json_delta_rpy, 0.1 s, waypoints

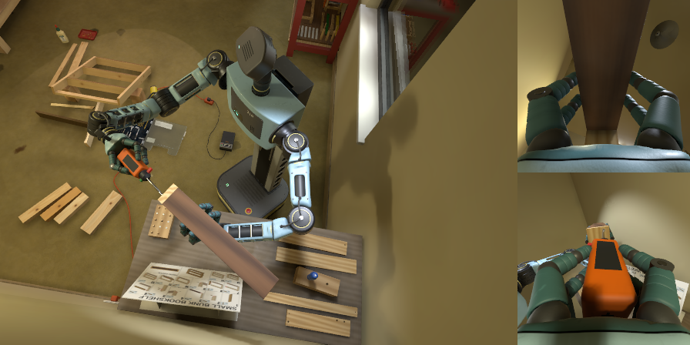R 572 18 572, -9 99 11, 96 12 -26, 33, tips 19 -22 128, 19 27 130, -19 25 131, -19 -24 131. L 523 284 598, 15 -10 98, -98 -15 14, 56, tips 20 36 130, 19 -37 131, -19 -37 131, -19 35 131. Base. Camera 577 520 1441, -31 -27 -91, -78 63 8

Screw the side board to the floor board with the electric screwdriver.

{"right": {"position": {"x": -1.2, "y": -15.2, "z": -2.2}, "rotation": {"roll": -0.8, "pitch": 0.3, "yaw": 1.0}, "grip": 0.17, "thumb": {"thumb_x": -0.5, "thumb_y": 38.8, "thumb_z": -22.9}, "index": {"index_x": 0.0, "index_y": -57.6, "index_z": -46.8}, "middle": {"middle_x": 0.0, "middle_y": -55.0, "middle_z": -47.0}, "ring": {"ring_x": 0.0, "ring_y": 54.5, "ring_z": -46.9}}, "left": {"position": {"x": 0.4, "y": -9.0, "z": 0.0}, "rotation": {"roll": 1.1, "pitch": 0.1, "yaw": -1.1}, "grip": 0.37, "thumb": {"thumb_x": -1.4, "thumb_y": -44.6, "thumb_z": -19.7}, "index": {"index_x": -1.0, "index_y": 62.6, "index_z": -40.9}, "middle": {"middle_x": -1.0, "middle_y": 63.2, "middle_z": -41.0}, "ring": {"ring_x": -1.0, "ring_y": -60.8, "ring_z": -41.0}}, "base": {"forward": -0.1, "left": -0.1, "turn_left": 0.0}}
